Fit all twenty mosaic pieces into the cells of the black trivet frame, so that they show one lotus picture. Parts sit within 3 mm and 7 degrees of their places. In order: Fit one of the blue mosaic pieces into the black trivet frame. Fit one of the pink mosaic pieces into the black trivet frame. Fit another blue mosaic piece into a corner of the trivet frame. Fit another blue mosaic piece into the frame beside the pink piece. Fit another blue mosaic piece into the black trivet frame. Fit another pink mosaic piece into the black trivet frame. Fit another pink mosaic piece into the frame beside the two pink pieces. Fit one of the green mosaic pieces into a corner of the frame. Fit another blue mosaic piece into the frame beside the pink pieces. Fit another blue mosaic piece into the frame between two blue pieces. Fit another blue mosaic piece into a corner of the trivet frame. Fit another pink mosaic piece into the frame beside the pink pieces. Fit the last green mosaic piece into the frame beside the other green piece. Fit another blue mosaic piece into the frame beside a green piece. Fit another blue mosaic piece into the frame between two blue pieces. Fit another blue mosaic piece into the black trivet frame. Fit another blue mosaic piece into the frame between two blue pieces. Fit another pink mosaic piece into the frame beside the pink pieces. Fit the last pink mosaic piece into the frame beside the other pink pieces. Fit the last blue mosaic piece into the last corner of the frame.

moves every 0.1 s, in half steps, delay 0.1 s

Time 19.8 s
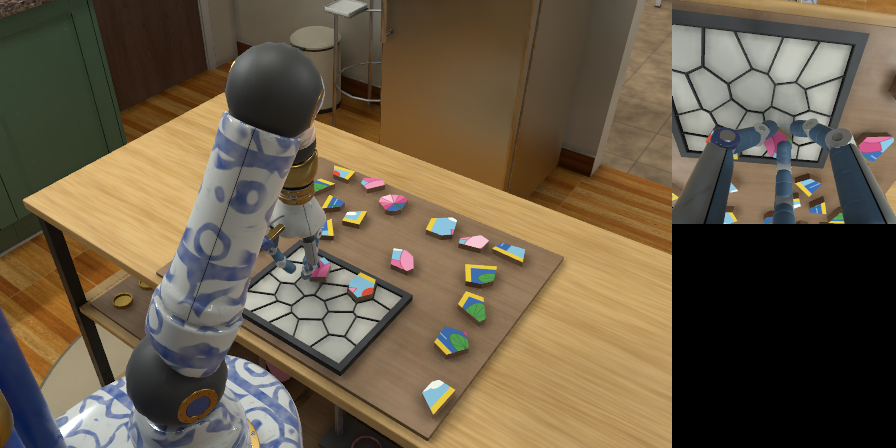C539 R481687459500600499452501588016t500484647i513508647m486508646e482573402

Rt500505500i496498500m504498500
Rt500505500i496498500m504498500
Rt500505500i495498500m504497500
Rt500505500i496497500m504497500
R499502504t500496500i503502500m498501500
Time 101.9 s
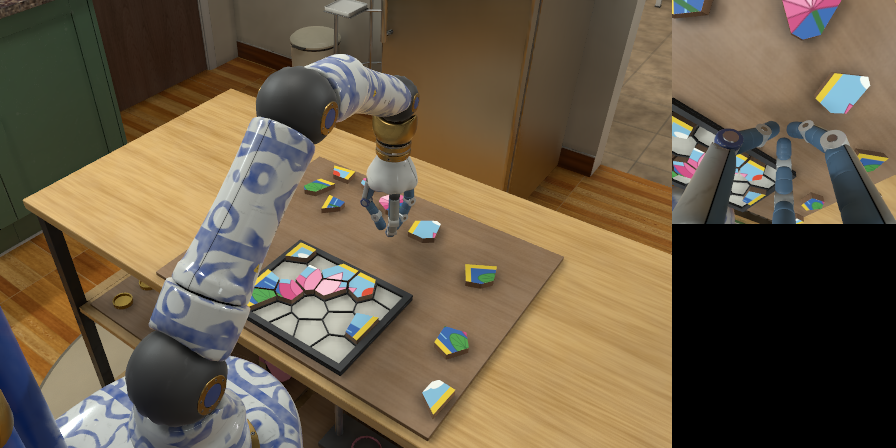C539 R523685485498600495590500455022t500480647i516509647m484509647e486592427

R595490467t500482500i517510500m483510500
R611496459503498500500t500482500i517510500m483510500
R619502455503496500500t500483500i517510500m484510500
R622504455
R619504455502498497500
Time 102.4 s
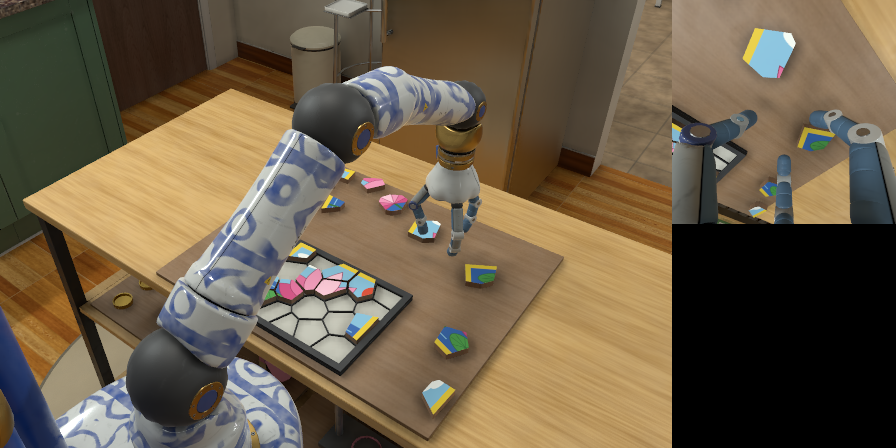C539 R551684473498600498591501458076t500453647i540523647m460523647e499597422

R618504457502498497500
R613504457502496497500
R599506465
R578504474501498498500m499500500
R550504483
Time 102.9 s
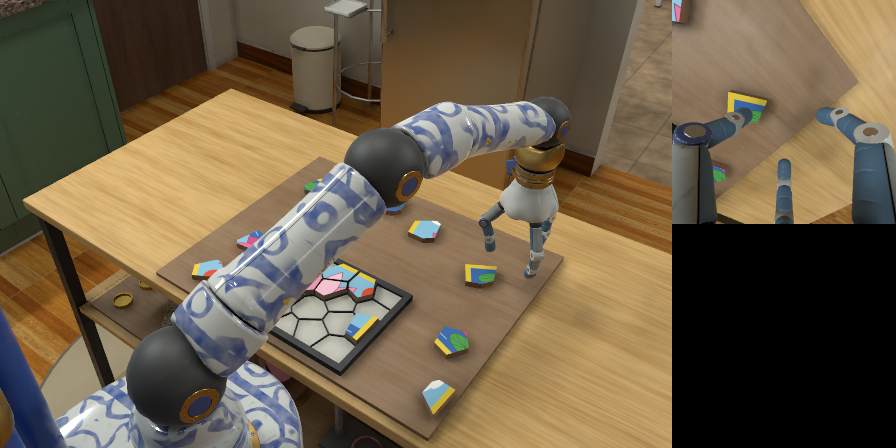C539 R579684462500600500591500460081t500452647i542525647m458525647e513611418

R528504493
R513502500
hold
hold
hold
B500502500
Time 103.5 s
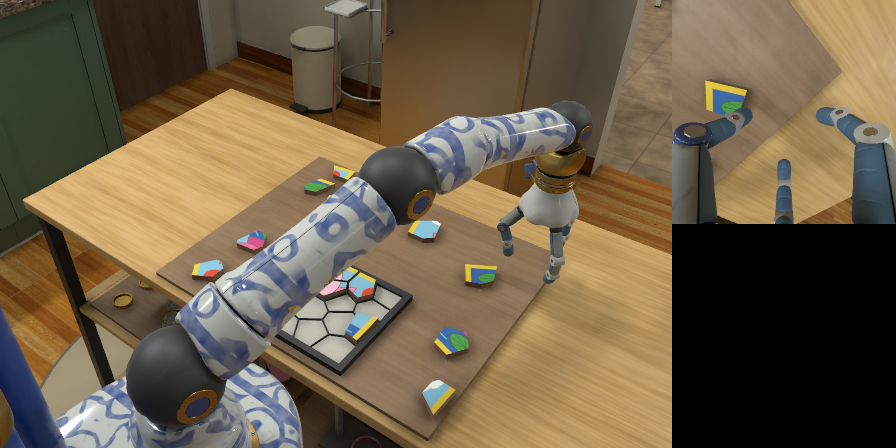C539 R582684460500600500592500460082t500452647i542525647m458525647e515614417

B500510500
B501521500
B502533500
B502542501
B501550501
